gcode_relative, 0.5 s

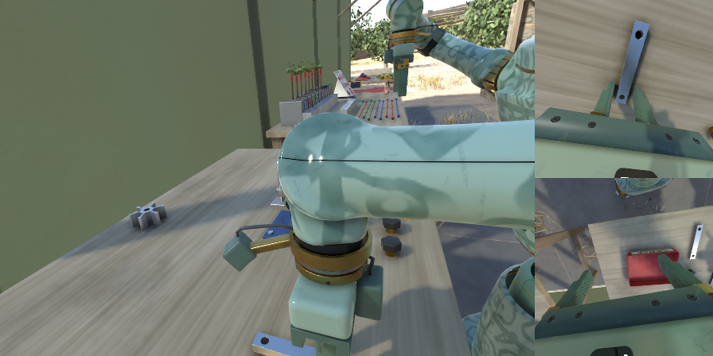R 399 -243 214, 0 0 -100, 0 100 0, 110. L 540 476 22, 0 0 -100, -9 -100 0, 32. Base. Camera 517 686 309, 30 -88 -36, -95 -28 -11

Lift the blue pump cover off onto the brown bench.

T2 G91 G1 X5.7 Y-23.9 Z111.6 A-0.1 B-0.1 C0.2 S41.4
